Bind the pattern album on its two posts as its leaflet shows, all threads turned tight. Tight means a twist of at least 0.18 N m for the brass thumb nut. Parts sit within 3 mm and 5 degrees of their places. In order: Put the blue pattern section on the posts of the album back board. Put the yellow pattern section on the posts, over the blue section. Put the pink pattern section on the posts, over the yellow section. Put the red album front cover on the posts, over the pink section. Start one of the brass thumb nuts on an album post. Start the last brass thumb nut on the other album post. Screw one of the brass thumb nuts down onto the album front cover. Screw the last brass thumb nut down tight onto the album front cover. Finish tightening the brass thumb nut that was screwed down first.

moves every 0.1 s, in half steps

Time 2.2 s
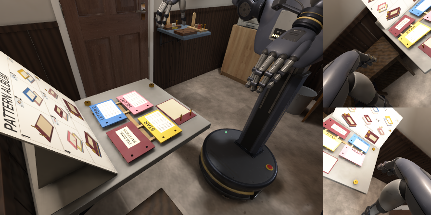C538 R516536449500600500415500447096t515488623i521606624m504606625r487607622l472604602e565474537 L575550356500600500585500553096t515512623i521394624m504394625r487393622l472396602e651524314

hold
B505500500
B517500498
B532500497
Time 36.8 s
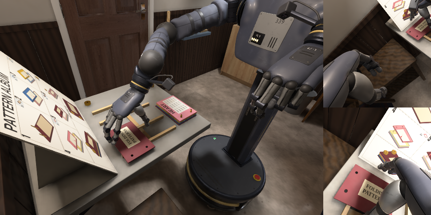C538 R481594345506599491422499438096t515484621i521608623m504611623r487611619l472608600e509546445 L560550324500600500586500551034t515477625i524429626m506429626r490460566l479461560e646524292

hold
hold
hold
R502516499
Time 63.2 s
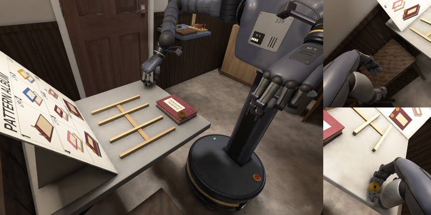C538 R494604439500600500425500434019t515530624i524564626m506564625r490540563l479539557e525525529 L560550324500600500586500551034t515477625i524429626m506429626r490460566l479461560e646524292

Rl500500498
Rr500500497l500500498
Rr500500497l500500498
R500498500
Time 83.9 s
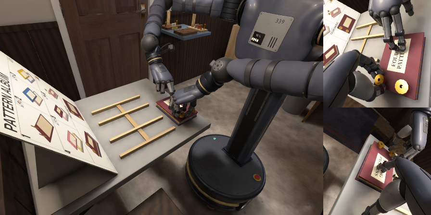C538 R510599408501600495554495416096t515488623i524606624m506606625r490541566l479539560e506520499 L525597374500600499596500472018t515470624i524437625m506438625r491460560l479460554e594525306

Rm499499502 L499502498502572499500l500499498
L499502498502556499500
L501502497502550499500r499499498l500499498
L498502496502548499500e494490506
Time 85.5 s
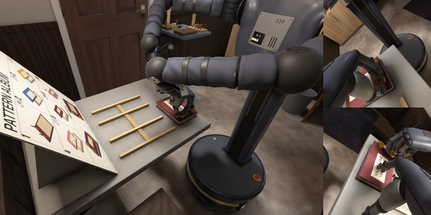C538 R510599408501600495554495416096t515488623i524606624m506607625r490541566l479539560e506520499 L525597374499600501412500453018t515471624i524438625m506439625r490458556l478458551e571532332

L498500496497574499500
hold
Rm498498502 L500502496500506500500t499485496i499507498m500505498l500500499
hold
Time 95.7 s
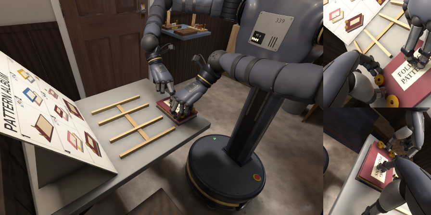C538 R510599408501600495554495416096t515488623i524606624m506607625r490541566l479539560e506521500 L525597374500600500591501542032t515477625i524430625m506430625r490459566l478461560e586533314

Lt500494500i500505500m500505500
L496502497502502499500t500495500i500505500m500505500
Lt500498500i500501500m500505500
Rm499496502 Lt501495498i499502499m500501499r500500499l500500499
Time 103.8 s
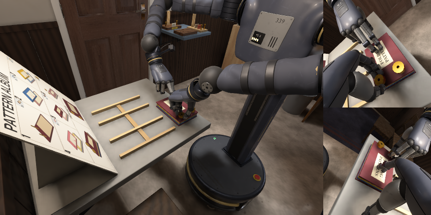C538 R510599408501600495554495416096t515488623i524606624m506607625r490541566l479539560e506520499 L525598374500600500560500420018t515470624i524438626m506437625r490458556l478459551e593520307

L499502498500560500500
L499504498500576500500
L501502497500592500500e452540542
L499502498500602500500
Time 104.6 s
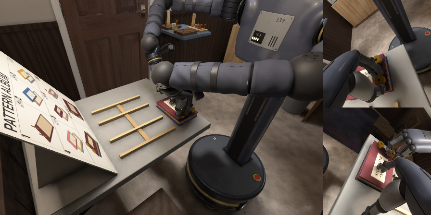C538 R510599408501600495554495416096t515488623i524606624m506607625r490541566l479539560e506520499 L525598374500600501429500430018t515471624i524438625m506438625r490457556l478458551e574533328

L498502496498604501500e453486573
L498502496499568498500
L498502496499526498500
hold
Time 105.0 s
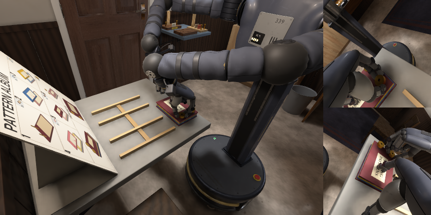C538 R510599408501600495554495416096t515488623i524606624m506607625r490541566l479539560e506520499 L525598374500600500404500474018t516471624i524438625m506439625r490457556l478458551e567531338

hold
Rm499494502 Lt500489497i499506498m500504498
L498502496500492500500t500496499i500502499m500502499
L498502496500454500500t500501500i500499500m500499500
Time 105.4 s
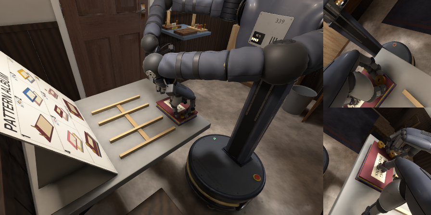C538 R510599408501600495554495416096t515488623i524606624m506607625r490541566l479539560e506520499 L525598374500600500404500472019t515472624i524438625m506438625r490457556l478458551e567531338

L498502496500412500500t500502500i500498500m500498500e534508441
Rm499493503 L498502496500394500500t501503500i500497500m500497500
L498502496502390499500t501504500i500496500m500497500e561500415
L497502499503390501500i500493500m500494500r500502503l500501501
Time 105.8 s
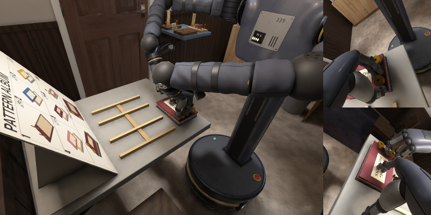C538 R510599408501600495554495416096t515488623i524606624m506606625r490541566l479539560e506520499 L526598374500600499447499415026t515475624i524435625m506434625r490457556l478458551e577532323

L497500499501390502500r500502506l501502505
L497500499503390501500i499497500r500502506l500502504e569480433
L497500499503394501500m500499500r500500503l501502506
Rm499494503 L497500499503414501500r500500502e537442467
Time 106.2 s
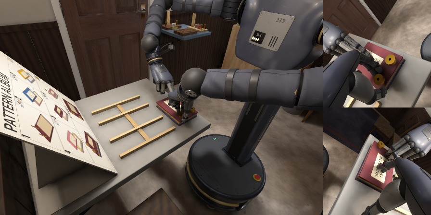C538 R510599408501600495554495416096t515488623i524606624m506606625r490541566l479539560e506520499 L525598373500600499524499403033t515477624i524430625m506429625r490460562l478461555e591528309

L498502501503436501500r500500502l501500504
L496502500500446500500
L496502500500448500500r500500502
L497502499500450500500r500500502l500500501
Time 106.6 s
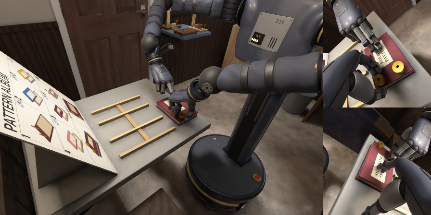C538 R510599408501600495554495416096t515488623i524606624m506606625r490541566l479539560e506520499 L525598374500600499564500423033t515477624i523430625m506429625r490460564l479461559e593514308

L499500498502454499500r500500502e497466506
L500502500502458499500e509518491
Rm500494503 L498504496502456499500e516546482
L495502496500456500500
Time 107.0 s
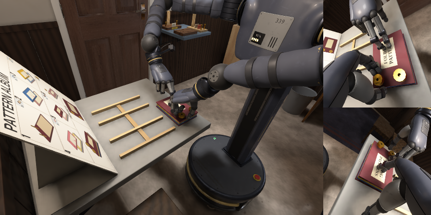C538 R510599408501600495554495416096t515488623i524606624m506606625r490541566l479539560e506520499 L526598374500600500585500448033t515477624i523430625m506429625r490460566l478461560e593514307

L494500497500442500500
L496502500500422500500
L496502497500406500500e473554521
L495502498500396500500
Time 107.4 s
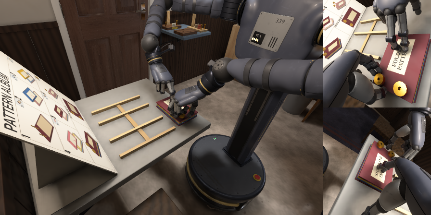C538 R510599408501600495554495416096t515488623i524606624m507606625r490541566l479539560e506520499 L526598374500600500600500500033t515477624i523430625m506429625r490460566l478461560e592525308

L496502500498392501500e438536554
L497502499497390499500
L497502499499408498500e444530564
Rm499494502 L498502501499450498500
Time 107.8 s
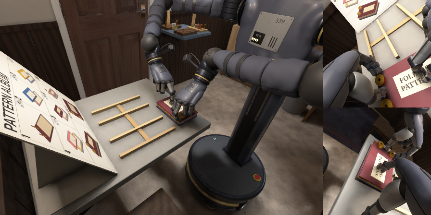C538 R510599408501600495554495416096t515488623i524606624m507607626r490541566l479539560e506520499 L525598374499600500576500565033t516477624i523430625m506429625r490460566l478461560e580533320

hold
hold
hold
Lt499494500i500506500m500507500
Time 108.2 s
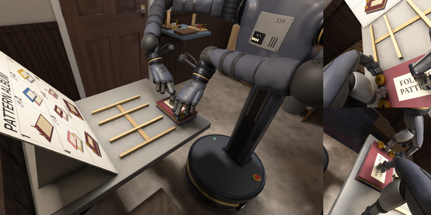C538 R510599408501600495554495416096t515488623i524606624m506606625r490541566l479539560e506520499 L525598374500600500567500574033t516477624i523430625m506429625r490460566l478461560e578534322

Lt500497500i500503500m500503500
Lt500495499m500502499r500500499l501500499
Rm499494503 Lt500498500i500503500m500503500r501500500l501500500
Lt500497500i500504500m500504500
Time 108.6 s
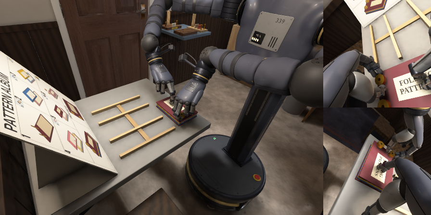C538 R510599408501600495554495416096t515488623i524606624m506606625r490541566l479539560e506520499 L525598374500600500567500574024t515472624i523434625m506433625r490460565l479461559e578533322

L496502497500508500500i500505500r500500501
L496504497500546500500t500501500i500501500
L499504498502588499500t500496499i500502499m500502499r499500499l500500499e549470444
L501502497502606499500t501489497i499504498m500504498r500500497l500500497
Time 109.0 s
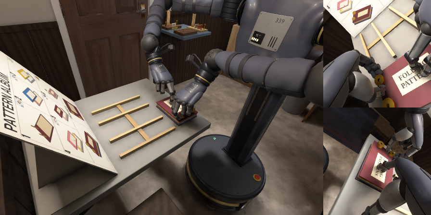C538 R510599408501600495554495416096t515488623i524606624m506607625r490541566l479539560e506520499 L525598374500600500588500548022t515472624i524436626m506436625r490460566l479461560e584530316

L499502498502608499500t501486496i499507498m500505498e563460441
L497502499502604499500t500488497i499508498r500500497l501500497
L498502501502598499500m500506498r500500497l501500497
L500502500503580501500e511434494
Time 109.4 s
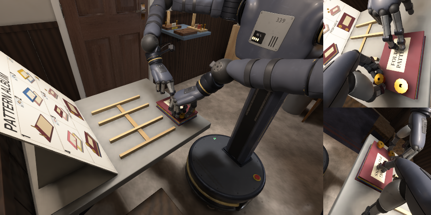C538 R510599408501600495554495416096t515488623i524606624m506606625r490541566l479539560e506520499 L525598374501600499598499481018t516469623i524436625m506437625r490460563l479461556e594521306

L500502500503558501500r500500497l500500498
Rm498495503 L500502500502544499500r500500497l500500498
L500502500501540497500
L497502499502540499500r500499498l500499498e490484510
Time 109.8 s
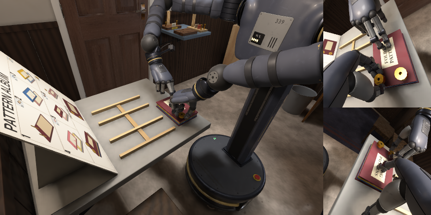C538 R510599408501600495554495416096t515488623i524606624m506607625r490541566l479539560e506520499 L525598374500600500579500438018t515469624i524436625m507436625r490460559l479461553e592509309

L497502499500544500500e506536490
L499502498500550500500t502491497i499506498m499505498r500499498e519580476
L500502500501554497500t501493498i499505499m500503499r499499499l500499499e513596486
L500502500501556497500t501492498m500504499e504590500
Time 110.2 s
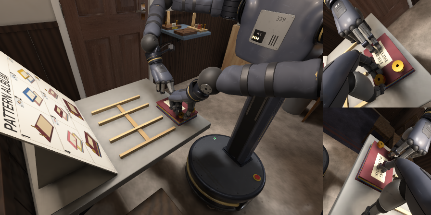C538 R510599408501600495554495416096t515488623i524606624m506606625r490541566l479539560e506519499 L525598374500600500552500415019t515470624i524436625m506437625r490459557l479459552e594522307

L500502500500566500500t501490497i499506498r499498499l500499499e493584513
L499502498500588500500t501489497i499507498m500505498
L499502498500604500500t502488497
L499502498500610500500t502491498i499506498
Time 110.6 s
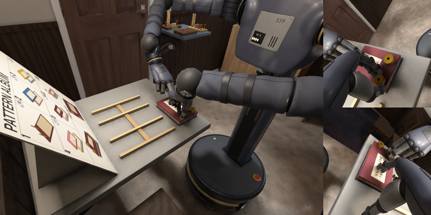C538 R510599408501600495554495416096t515488623i524606624m506607625r490541566l479539560e506520499 L525598374499600500493500400018t515470624i524437625m506437625r490457556l478458551e588536313

L500502500499610498500t502492498i499505498m500504498e426498577
L499502498499610498500t501490497
Rm499494502 L499502498498610501500t501487497i499505499m500504499e432480585
L501502497498610501500i499506499
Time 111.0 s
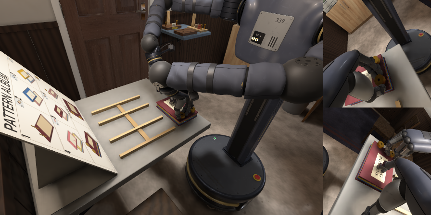C538 R510599408501600495554495416096t515488623i524606624m506607625r490541566l479539560e506520499 L525598374499600501422500437019t515471624i523437625m506438624r490457556l478458551e573535330

L500500496497590499500
L498502496497548499500e478488535
L498502496497514499500
hold
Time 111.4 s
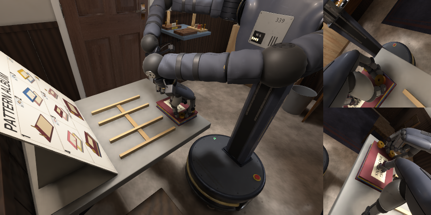C538 R510599408501600495554495416096t515488623i524606624m506607625r490541566l479539560e506520499 L525598374500600501403500474018t516471624i523437625m506438625r490457556l478458551e568533338

hold
Lt500492498i500503499m500502499
L498502496498492501500t500499500i500501500m500501500
Rm499493503 L500502496498454501500t500501500i500499500m500499500
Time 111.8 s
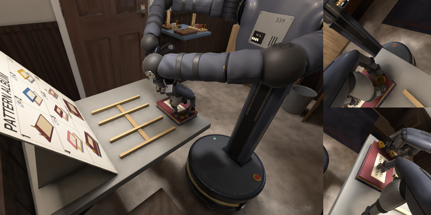C538 R510599408501600495554495416096t515488623i524606624m506607625r490541566l479539560e506520499 L525598374500600500404500472019t516472624i524437625m506438625r490457556l478458551e568533338

L500502496498412501500t500503500i500497500m500497500e535512438
L497504495500394500500t501503500i500496500m500496500
L497504495500390500500t501504500i500494500m500494500r500501502l500501501e562508417
L498502496500390500500t500502500m500495500r500500504l500501504
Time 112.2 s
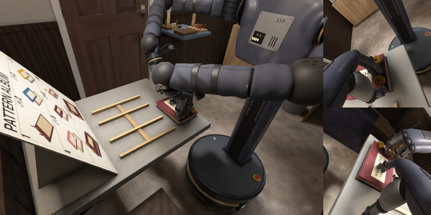C538 R510599408501600495554495416096t515488623i524606624m506606625r490541566l479539560e506520499 L525598374500600500446500416028t515476625i524433625m506434625r490458556l478459551e578535323

Rm499493503 L498502496501390502500i500497500m500496500r500501503l500501503e573490420
L496502497501392502500r500501506l501501505
L496502497501396502500e559470445
L497502499501412502500i500499500r500501505l500500503e541450462
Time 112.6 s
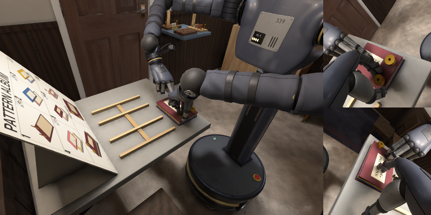C538 R510599408501600495554495416096t515488623i524606624m506606625r490541566l479539560e506520499 L525598374500600499523499403032t515477625i524431625m506430625r490459563l478460557e592531309

L497502499501430502500l500500502
L497502499502440499500
L496502497502444499500r500500501
L499502498500446500500l501500501e502470499
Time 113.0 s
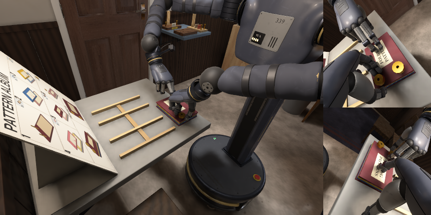C538 R510599408501600495554495416096t515488623i524606624m506606625r490541566l479539560e506520499 L525598374500600500562500421032t515477625i524430625m506430625r490460565l478460558e595520306

Rm499494503 L500502500500446500500
L497502499502446499500
L495502498500444500500l500501501
L495502498500430500500
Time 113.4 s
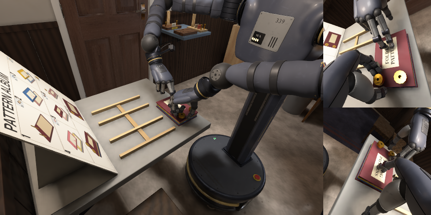C538 R510599408501600495554495416096t515488623i524606624m506607625r490541566l479539560e506520499 L526598374500600500590500456032t515477625i524430625m506430625r490460566l479461559e596522305

L495502496500416500500
L496502497500406500500
L495502498500396500500e449540544
Rm500494503 L495502498500392500500
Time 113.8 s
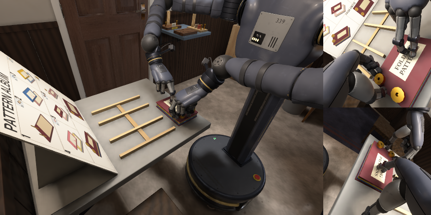C538 R510599408501600495554495416096t515488623i524606624m506606625r490541566l479539560e506520499 L526598374500600501597500524032t515477625i524430625m506430625r490460566l478461560e590533310

L496502500497392499500e433538570
L498502501499418498500
L497502499499462498500
Rm499493503 L498504496
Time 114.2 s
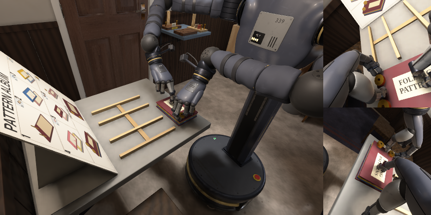C538 R510599408501600495554495416096t515488623i524606624m507607625r490541566l479539560e506520499 L525598374499600501569500572032t515477625i524430625m506430625r490460566l478461560e581539321

hold
hold
L497502499
hold
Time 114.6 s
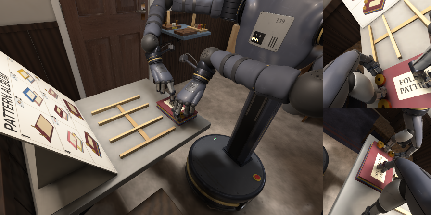C538 R510599408501600495554495416096t515488623i524606624m507607626r490541566l479539560e506520499 L525598374500600500569500573032t515477625i524430625m506430625r490460566l478461560e580539321

L497502499
Rm499493502
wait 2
Lt500494500i500505500m500505500
Li500510500m500510500
L496500497i500505500m500505500
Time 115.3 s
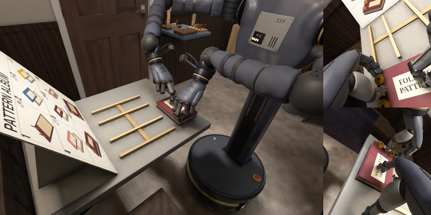C538 R510599408501600495554495416096t515488623i524606624m506606625r490541566l479539560e506520499 L526598374500600500569500572024t515473625i524434626m506434625r490460566l478461560e580539321

Lt500495500i500506500m500505500
L497500499500502500500t500499499i500502499m500501499
L497502499500508500500t500491497i499506498m500505498r500500499l501499499
L497502499500542500500t501484495i498509497m500508497r500500497l501500497
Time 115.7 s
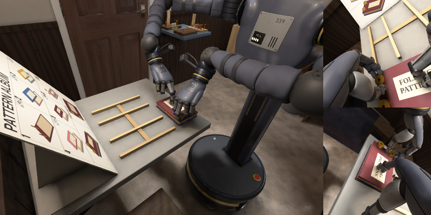C538 R510599408501600495554495416096t515488623i524606624m506606625r490541566l479539560e506520499 L525598374500600500570500572020t515472625i524436626m506436625r490460566l478461560e581539321

L497500499500580500500t502479493i498511497m500510496l501500497e544468447
L497500499502596499500r500500497l501500497
L497502499502600499500i499511497r500500497l501500497e556458444
Rm499494503 L497502499500600500500m499510496
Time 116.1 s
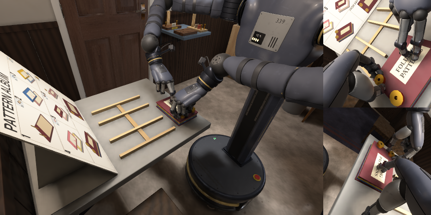C538 R510599407501600495554495416096t515488623i524606624m506606625r490541566l479539560e506520499 L525598374500600500599500512018t516470624i524437626m507438625r490460562l479461556e591531309

L498502501502596499500r500500497l500500498
L498502501502582499500e516444484
L498500501503566501500t501481494i498511496r500499497l500500498
L498502501502558499500
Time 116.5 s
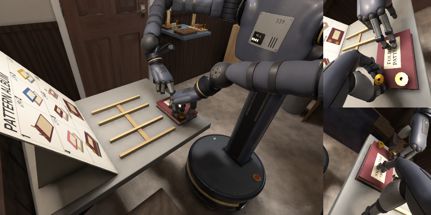C538 R510599408501600495554495416096t515488623i524606624m506606625r490541566l479539560e506520499 L525598374500600500588500453017t516470624i524437626m506438625r490460559l479461554e595520306

L497502499500554500500
L497500499500552500500r500499498l500499499
L497500499500552500500e503536496
L497502499502552499500e510570493
